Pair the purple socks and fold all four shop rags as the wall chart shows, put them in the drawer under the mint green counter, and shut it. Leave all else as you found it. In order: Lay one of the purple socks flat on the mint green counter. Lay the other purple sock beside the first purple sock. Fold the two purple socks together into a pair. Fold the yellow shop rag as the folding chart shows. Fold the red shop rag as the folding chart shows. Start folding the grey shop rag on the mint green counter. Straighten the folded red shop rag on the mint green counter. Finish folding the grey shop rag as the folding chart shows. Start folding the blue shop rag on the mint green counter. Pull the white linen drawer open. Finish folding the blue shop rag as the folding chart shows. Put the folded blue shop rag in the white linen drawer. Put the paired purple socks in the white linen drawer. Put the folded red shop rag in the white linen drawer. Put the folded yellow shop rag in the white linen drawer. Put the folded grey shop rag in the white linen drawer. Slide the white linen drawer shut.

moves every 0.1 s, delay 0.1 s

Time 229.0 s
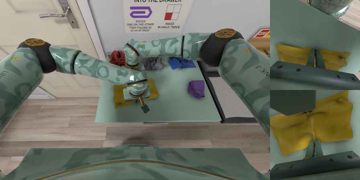C560 R495626331500599485402497483004e555547309 L499628306500599512402502483006e430552306 E500560

hold
R500501500500500500495 L500502499500500500495
hold
hold
hold
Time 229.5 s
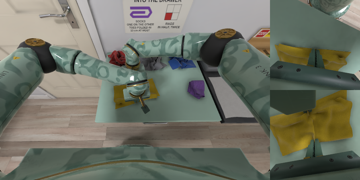C560 R495626331500599485401497483003e555547309 L499628306499599512402502483003e431552306 E500560

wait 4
R500498500 L500499499
R500495500 L500495499
R500490500 L499490499501500500500
R500485500 L499485499
R499482499 L499482500501500500500e497492501
R499481500 L499481499501500500500
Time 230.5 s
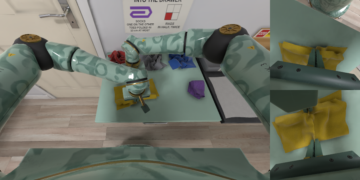C560 R495622331500599485402497483003e556544309 L499624306500599513402502483003e430550307 E500560

R499481500 L499482499501500500500
R499483500 L500483499501500500500
R500487499 L500487499501500500500
R500492499 L500491500
R500495500
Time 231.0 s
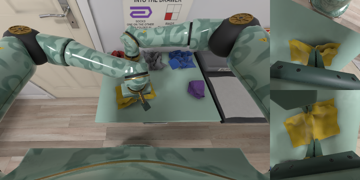C560 R495613331500599485402497483003e557539309 L499616306500599515402503483003e429545307 E500560

hold
L500500499
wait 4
L500500499
hold
hold
R499495499 L499495499
R499489499 L498489498
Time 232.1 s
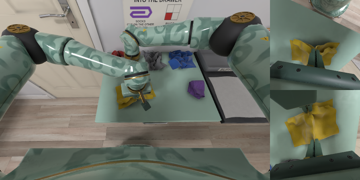C560 R495613331500599484402497483003e557538309 L499615306500599515402502483003e429544307 E500560

R498481499500501501500 L497481497500501501500
R497475498 L497475497
R495470497500501501500 L496471497500501502500
R494468497500501501500 L495468496500501502500
R493468496500502501500 L494468495500501502500
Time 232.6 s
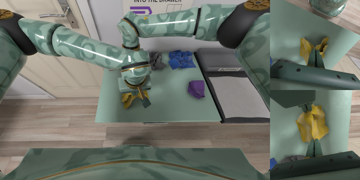C560 R493601330498599485401496484003e558532309 L497603305498599516401501484003e428537308 E500560

R493471497500502502500 L493471495500501503500
R493477497 L492478495499501503500e496486499
R491484497499501502500 L492484496499501503500e496491499
R487491496500502503500 L488492496499501503500
R484495496500502503500 L484496496500502503500
